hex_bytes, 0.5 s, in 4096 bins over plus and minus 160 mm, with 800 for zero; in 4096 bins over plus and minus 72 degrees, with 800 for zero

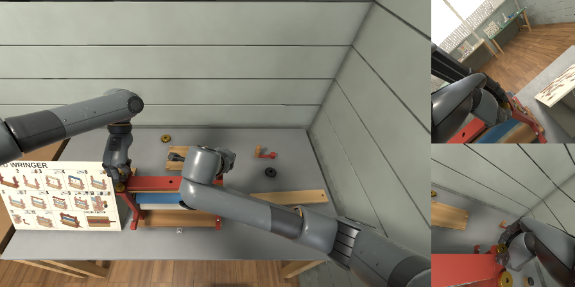R 9 567 350, 0 100 -1, 50 0 87, 16, tips 16 30 123, 25 64 124, 6 62 123, -14 43 56. L -295 562 351, 0 100 1, 10 -1 100, 15, tips 18 -30 123, 25 -62 124, 6 -63 124, -14 -43 56. Base. Head 0 50. Camera 851, 0 77 64, 100 0 0

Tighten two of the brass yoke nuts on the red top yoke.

7FA80080480380A852FC27FC7C781280081C810800812809800800800800800800800800800FD97FD82E814800800800800800800800800800800800800800800
